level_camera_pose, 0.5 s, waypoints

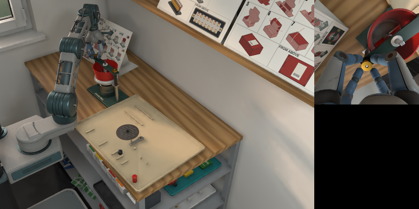R -339 1031 1728, 0 100 0, -71 0 -70, 34, tips 0 -26 157, 26 0 157, 0 27 157, -26 0 157. Base. Camera 1263, 0 63 78, 100 -1 0
R415758682500600500429500430034t500500500i500500500m500500500r500500500 B500500500

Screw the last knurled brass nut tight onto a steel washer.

R415758682500600500410500456027t500504500i495500500m500497500r502500500
